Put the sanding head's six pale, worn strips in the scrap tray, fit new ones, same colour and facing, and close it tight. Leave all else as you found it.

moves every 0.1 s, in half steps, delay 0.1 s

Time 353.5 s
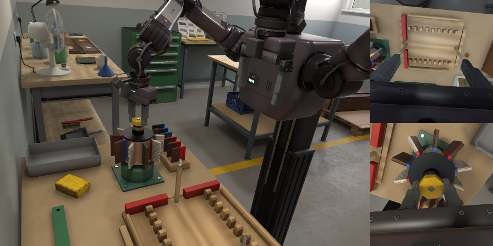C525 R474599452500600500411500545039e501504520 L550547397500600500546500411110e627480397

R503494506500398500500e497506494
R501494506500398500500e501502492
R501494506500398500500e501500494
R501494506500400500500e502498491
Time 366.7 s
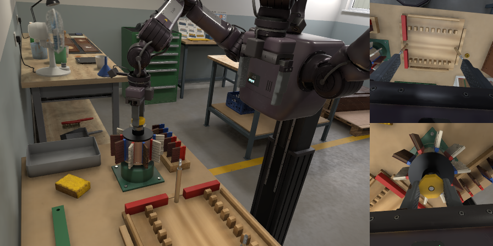C525 R474598452500600500497500600039e501504520 L550547397500600500546500411110e627480397

R503496504500398500500e500504498
R503496506500398498500
R503496506500398498500e499502496
R503496506500398500500
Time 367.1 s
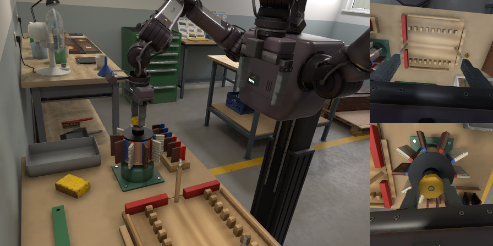C525 R474598452500600500427500568039e502504520 L550547397500600500546500411110e627480397

R503496506500398500500e499502494
R503494506500398498500e497506496
R503494506500398498500e501502494
R501494506500398500500e501502494
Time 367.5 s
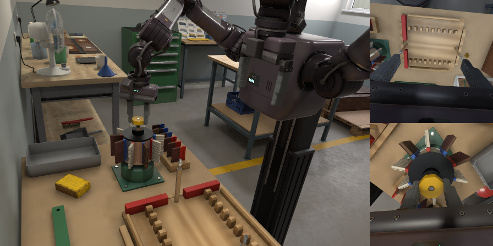C525 R474598452500600500400500496039e502504520 L550547397500600500546500411110e627480397

R501494506500398500500e501500494
R501494506500398500500e501500492
R501494506500406500500
R501494506500442500500
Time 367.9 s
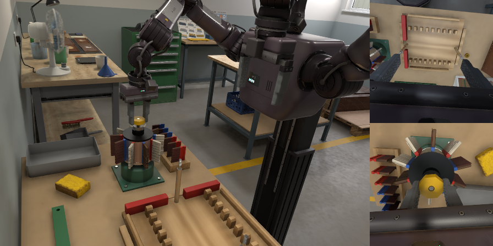C525 R474598452500600500425500433039e502503520 L550547397500600500546500411110e627480397

hold
R501498504
hold
R501494504
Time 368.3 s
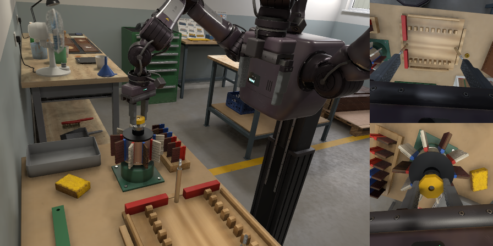C525 R474597452500600500445500417039e503502520 L550547397500600500546500411110e627480397

R501478504500500500500
R501462504
R503470504
hold
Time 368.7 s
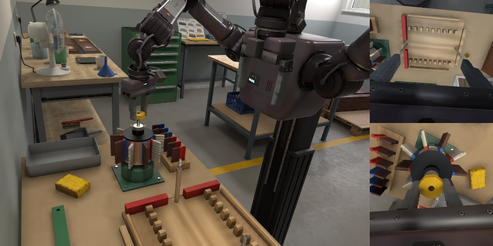C525 R474592452500600500445500417039e504499520 L550547397500600500546500411110e627480397

R500498502
hold
hold
hold
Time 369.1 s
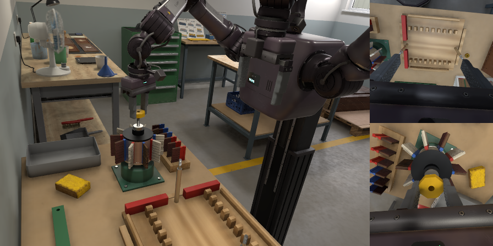C525 R474592452500600500445500417039e504499520 L550547397500600500546500411110e627480397

R525480504500504500500
R552466505500510500500
R580488506500516500500
R599520508500520500500
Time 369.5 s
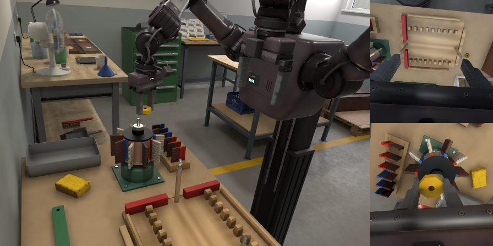C525 R482588452500600500440500420039e506497522 L550547397500600500546500411110e627480397

R605534507500522500500
R605538505500522498500
R601546506500520498500
R594556505500520500500
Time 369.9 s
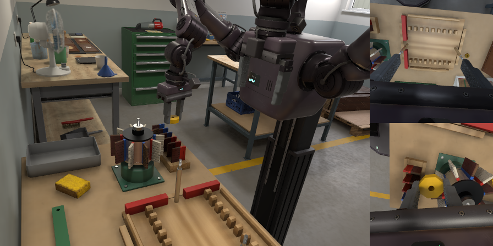C525 R505596453500600500428500431039e503500525 L550547397500600500546500411110e627480397

R580574504500516500500
R562588505500512498500
R542598505500508498500
R523606504500504500500e488556455
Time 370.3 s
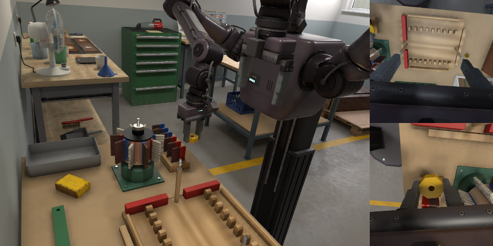C525 R522617454500600501420501440039e499511515 L550547397500600500546500411110e627480397

R509608502e490558457
R502606502498502500500e490562465
R501594504
R501576504
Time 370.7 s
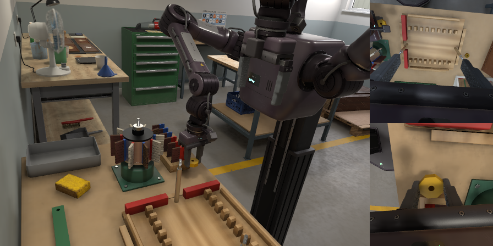C525 R523638454500600501419501441039e497522508 L550547397500600500546500411110e627480397

R501554504
R500534502500500500516
R500514502
hold
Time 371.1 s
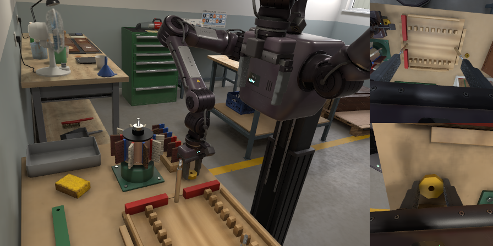C525 R523649454500600501419501441039e497531504 L550547397500600500546500411110e627480397

hold
hold
hold
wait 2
R500462502
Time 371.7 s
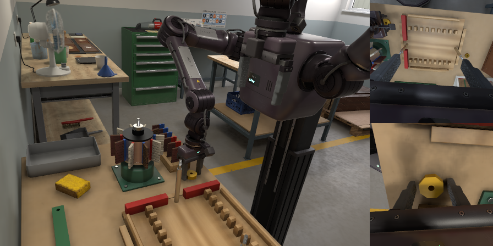C525 R523649454500600501419501441055e497531504 L550547397500600500546500411110e627480397

R500422502
R500400502
R502392502
R498388502
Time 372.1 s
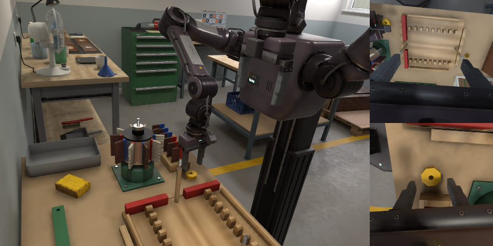C525 R523632454500600500419500441055e497518511 L550547397500600500546500411110e627480397

R492388503500500500500
R476392500e518438541
R457402500500500500494
R433418500
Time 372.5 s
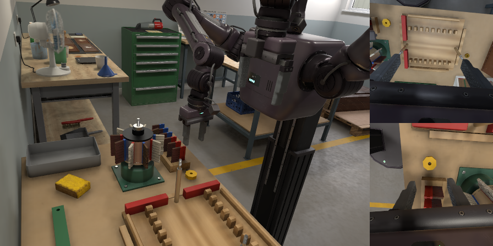C525 R520610454500600500420500441055e500507518 L550547397500600500546500411110e627480397

R413438500
R398458498
R392472497
R392478497
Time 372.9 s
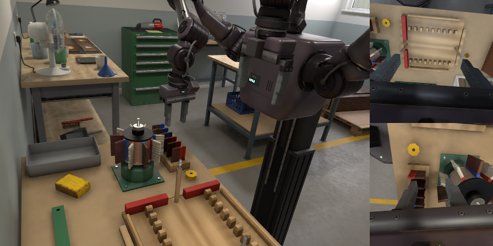C525 R501596453500600500419500441049e502502525 L550547397500600500546500411110e627480397

R396482499
R414488499
R437492501
R468496502
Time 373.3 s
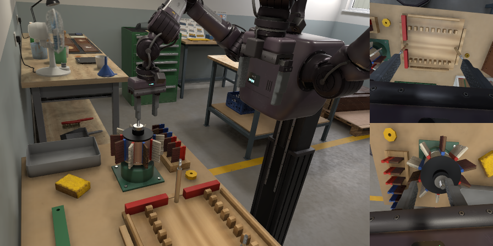C525 R477592452500600500420500441049e502502521 L550547397500600500546500411110e627480397

hold
hold
hold
R500524502
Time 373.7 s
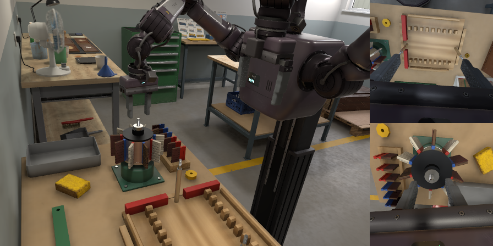C525 R474592452500600500420500441049e502502521 L550547397500600500546500411110e627480397

R500548502
R500550502
R500538502
R503520504
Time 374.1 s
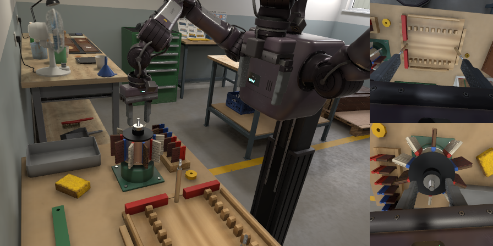C525 R474601452500600500420500441049e500507520 L550547397500600500546500411110e627480397

R503504504
hold
R502498502500500500460
R500498502500500500460
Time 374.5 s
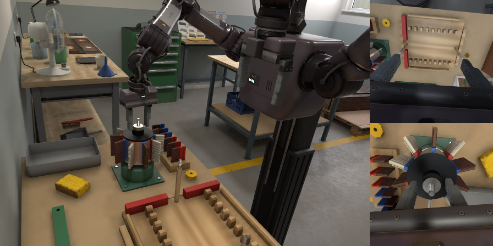C525 R474602452500600500419500441049e499507520 L550547397500600500546500411110e627480397

R500500502500500500460
hold
R502498502500500500460
hold
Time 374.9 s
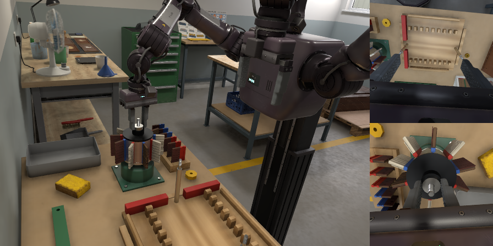C525 R474603452500600500419500441031e500507520 L550547397500600500546500411110e627480397

R502496502
R501482504e508488497
R501466504
R502452502
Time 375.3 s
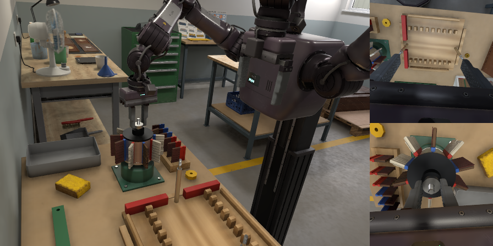C525 R474599452500600500420500441030e501505520 L550547397500600500546500411110e627480397

R502450502
R502468502
hold
hold
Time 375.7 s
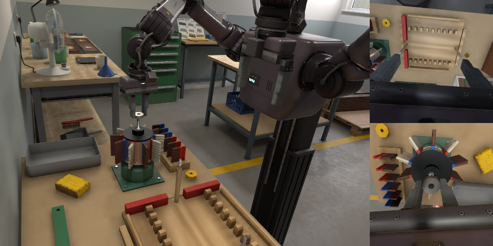C525 R474592452500600500419500441030e503502520 L550547397500600500546500411110e627480397

hold
R494492534500494500500
R488488567500488500500
R482500593498484500500
